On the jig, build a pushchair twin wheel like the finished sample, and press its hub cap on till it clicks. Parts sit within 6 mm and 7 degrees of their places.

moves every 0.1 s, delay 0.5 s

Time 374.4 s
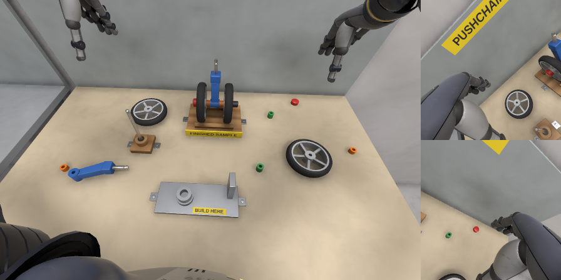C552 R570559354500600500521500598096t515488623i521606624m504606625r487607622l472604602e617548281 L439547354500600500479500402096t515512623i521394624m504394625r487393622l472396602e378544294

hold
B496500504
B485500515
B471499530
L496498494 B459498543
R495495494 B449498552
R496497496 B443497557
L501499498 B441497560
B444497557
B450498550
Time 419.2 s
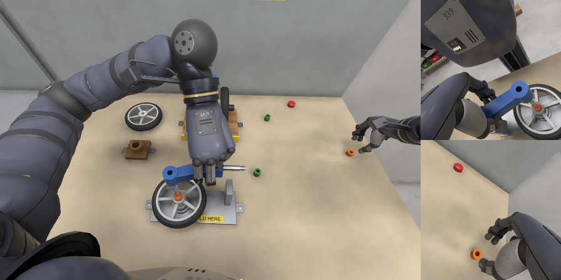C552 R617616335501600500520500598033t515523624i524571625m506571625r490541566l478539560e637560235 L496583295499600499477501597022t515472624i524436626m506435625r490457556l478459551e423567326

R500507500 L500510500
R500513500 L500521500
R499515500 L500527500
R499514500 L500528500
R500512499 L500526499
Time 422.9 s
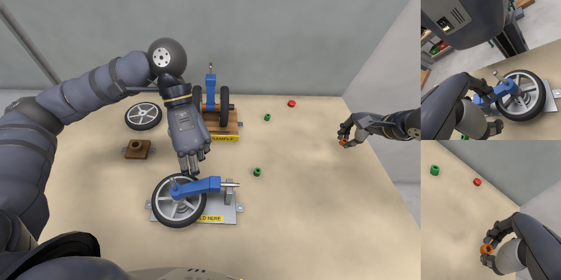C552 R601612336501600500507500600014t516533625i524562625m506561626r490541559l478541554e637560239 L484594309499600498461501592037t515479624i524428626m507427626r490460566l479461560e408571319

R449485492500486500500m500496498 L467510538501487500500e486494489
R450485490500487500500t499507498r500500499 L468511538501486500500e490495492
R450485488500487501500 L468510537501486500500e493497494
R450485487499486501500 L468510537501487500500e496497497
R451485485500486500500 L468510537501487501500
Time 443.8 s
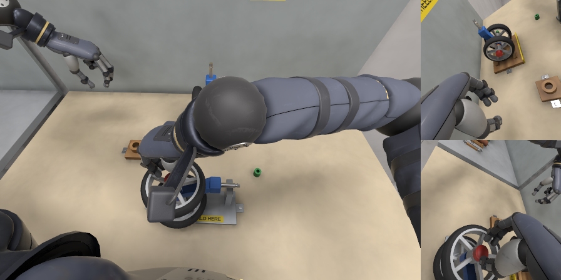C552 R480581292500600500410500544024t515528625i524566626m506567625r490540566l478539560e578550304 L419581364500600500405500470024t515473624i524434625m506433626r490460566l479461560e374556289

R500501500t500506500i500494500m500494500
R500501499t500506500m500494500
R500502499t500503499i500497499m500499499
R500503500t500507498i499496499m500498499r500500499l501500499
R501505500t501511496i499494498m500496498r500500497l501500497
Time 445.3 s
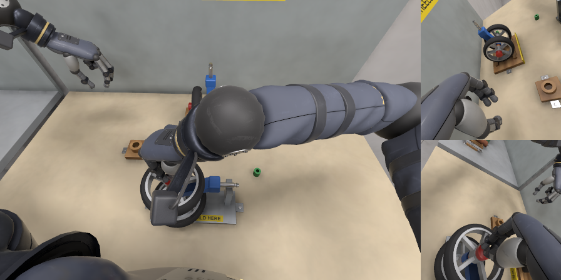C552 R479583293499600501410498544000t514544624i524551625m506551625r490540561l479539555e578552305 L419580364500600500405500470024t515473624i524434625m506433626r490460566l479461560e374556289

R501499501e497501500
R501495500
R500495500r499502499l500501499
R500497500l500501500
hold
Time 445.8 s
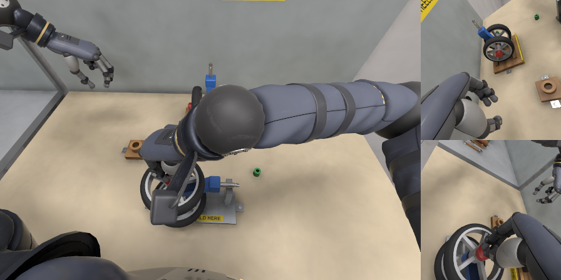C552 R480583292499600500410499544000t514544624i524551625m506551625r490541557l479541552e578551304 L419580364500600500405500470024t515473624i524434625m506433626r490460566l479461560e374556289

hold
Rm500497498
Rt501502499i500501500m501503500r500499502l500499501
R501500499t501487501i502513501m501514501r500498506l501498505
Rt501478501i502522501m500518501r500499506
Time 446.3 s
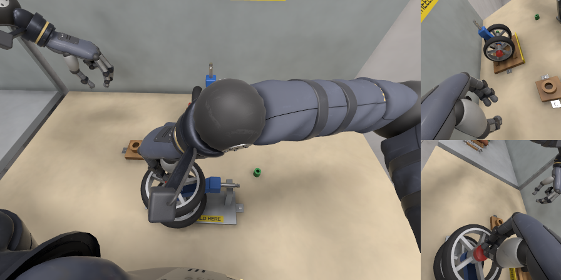C552 R480582292500600500410500544000t515544624i524551625m506551625r490543556l478542551e578551304 L419580364500600500405500470024t515473624i524434625m506433626r490460566l479461560e374556289

Rt500477501i500519500m500518500r500499504
Ri499512499r500500502l500500502
R500500500r500500502
Rr500500502l500500502
Rr500500502
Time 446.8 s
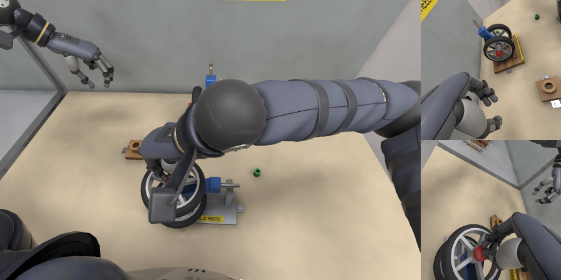C552 R480582292500600500410500544014t515534624i525562626m506563626r490541561l478540555e578551304 L419581364500600500405500470024t515473624i524434625m506433626r490460566l479461560e374556289

Rr500500502
R500501500l500500501
R501506500r500499501
R501510499r500499501
R501512499l501499501
R501511500
R500506500
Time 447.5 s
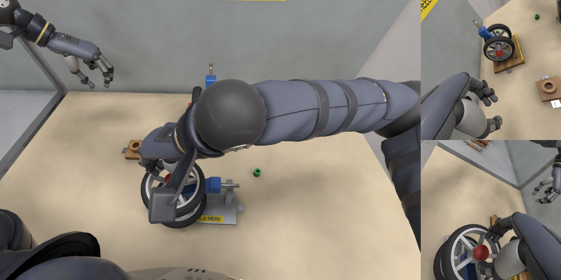C552 R480582292500600500410500544040t515519625i524574625m506574625r490541565l478540558e578551304 L419581364500600500405500470024t515473624i524434625m506433626r490460566l479461560e374556289

hold
hold
hold
Rt500506500i500495500m500495500
hold
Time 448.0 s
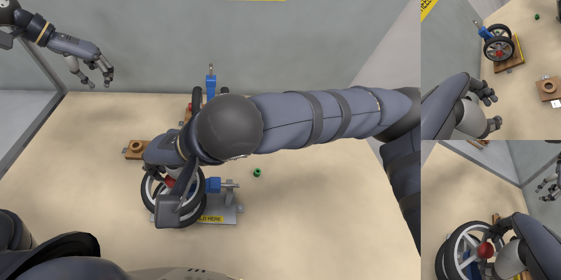C552 R480587292500600500410500544040t515519625i524574625m506574625r490540566l479539560e579554304 L419581364500600500405500470024t515473624i524434625m506433626r490460566l479461560e374556289

Rt500505500m500495500
Rt500505500i499495500m500495500
Rt500505500m500495500
Rt500505500i500495500m500495500
Rt500502499i500499500m500499500
Rt500506498m500499499r500500498l500500499
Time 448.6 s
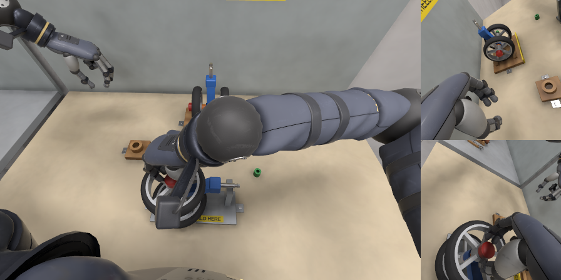C552 R480587292500600500410500544031t515524625i524570625m506570625r490540566l479539560e578554304 L419581364500600500405500470024t515473624i524434625m506433626r490460566l479461560e374556289

Rr500500497l500500497
R500498499t501507499i500497499m500497499
R500497499r500500497l501500498
R500496500r500501498l500501498
hold
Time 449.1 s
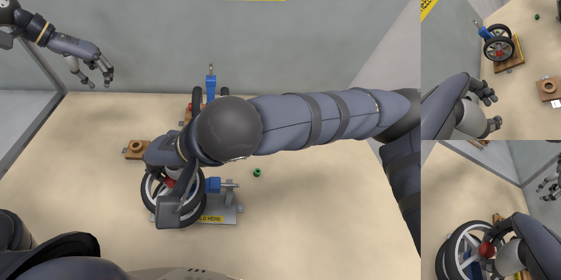C552 R480587292500600500410500544025t515526625i524566626m506566626r490540566l479539560e578554304 L419581364500600500405500470024t515473624i524434625m506433626r490460566l479461560e374556289

hold
hold
R500501499
R500503499
R501502499
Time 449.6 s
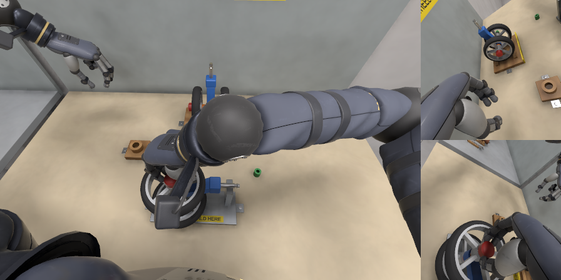C552 R480586292500600500410500544025t515527625i524566625m506566626r490541562l478540555e578554304 L419581364500600500405500470024t515473624i524434625m506433626r490460566l479461560e374556288

hold
hold
hold
Rt500503500i500499500m500498500
Rt501500500i500501500m500500501
Rt500499500i500502500m500502500
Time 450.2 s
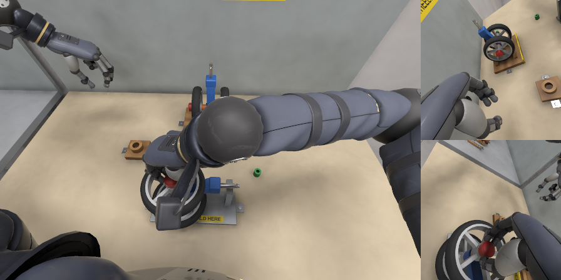C552 R480587292500600500410500544025t515527625i524566625m506566626r490541562l478540555e579554304 L419581364500600500405500470024t515473624i524434625m506433626r490460566l479461560e374556289

Rt500497500i500503500m500503500
Rt500496500i500504500m500504499
Rt500492500i500507500m500508500r500500501l500500501
R500500500t500486499i500515500m500515499r500500502l500499502
Rt500487499m500513500l501499503
Rr500500502
Ri499502500r500500502
Rt500499500r500500502l500500501
Rl500500501
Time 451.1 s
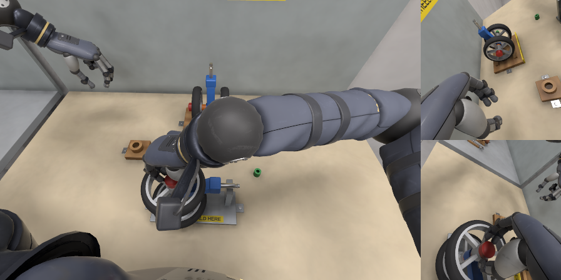C552 R480587292500600500410500544039t515520625i524573625m506573626r490541562l478540556e579554304 L419581364500600500405500470024t515473624i524434625m506433626r490460566l479461560e374556289

hold
R500499500
R500494500
R500485500
R503475500
R509466500
R520467500
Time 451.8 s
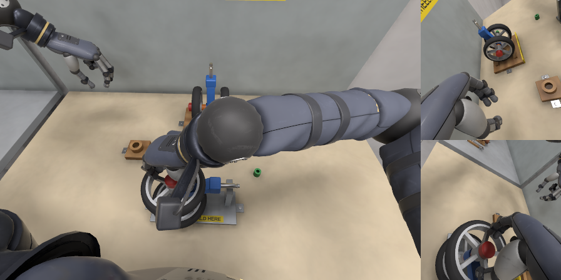C552 R480587292500600500410500544060t515509624i523584625m506584625r490541566l479539559e579554304 L419581364500600500405500470024t515473624i524434625m506433626r490460566l479461560e374556289

R532476501
R540485502
R542490502
R536493501
R525495501
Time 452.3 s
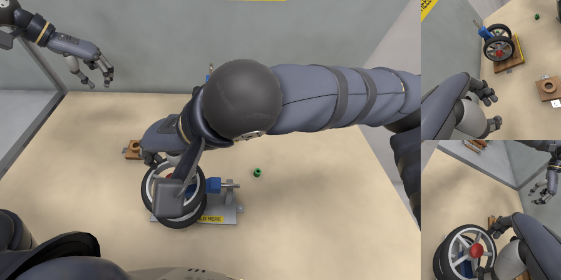C552 R485573292500600501410500545060t515509624i523584625m506584625r490541566l479539559e582546303 L419581364500600500405500470024t515473624i524434625m506433626r490460566l479461560e375556289

R513497501
R504499500
hold
R500500500
hold
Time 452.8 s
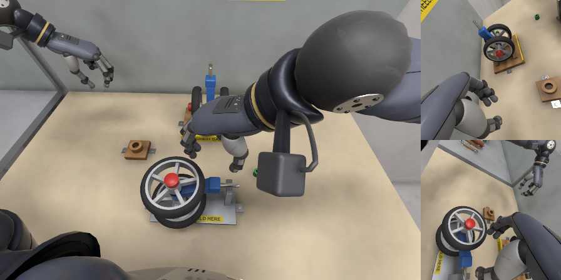C552 R503567293499600501410499545060t515509624i523584625m506584625r490541566l479539559e598546295 L419581364500600500405500470024t515473624i524434625m506433626r490460566l479461560e374556289

hold
hold
hold
hold
hold
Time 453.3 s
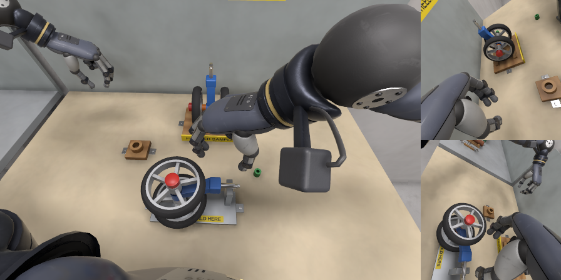C552 R505567293500600500410500544060t515509624i523584625m506584625r490541566l479539559e602547293 L419581364500600500405500470024t515473624i524434625m506433626r490460566l479461560e374556289

hold
hold
hold
hold
hold
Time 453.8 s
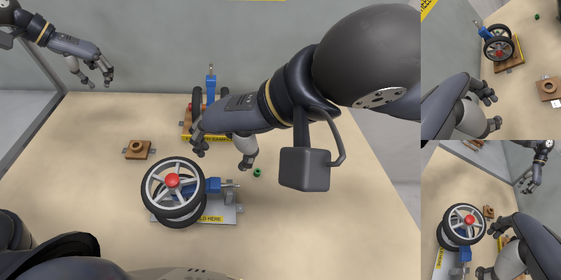C552 R505567293500600500410500544060t515509624i523584625m506584625r490541566l479539559e602547293 L419581364500600500405500470024t515473624i524434625m506433626r490460566l479461560e374556289

done
